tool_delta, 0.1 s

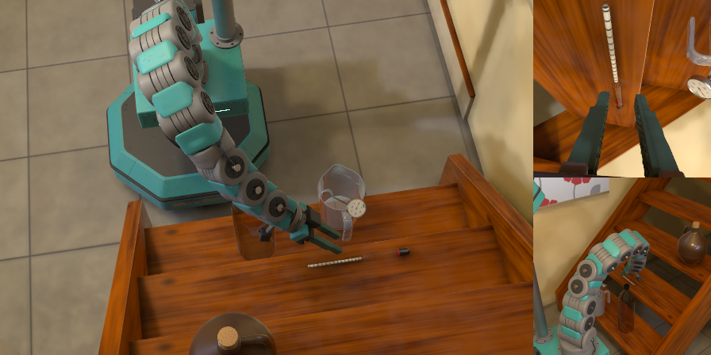R 97 1742 719, 66 74 -8, -4 14 99, 28. Camera 1812, -3 89 45, 100 3 0

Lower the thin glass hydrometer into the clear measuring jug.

R519480491486489503500
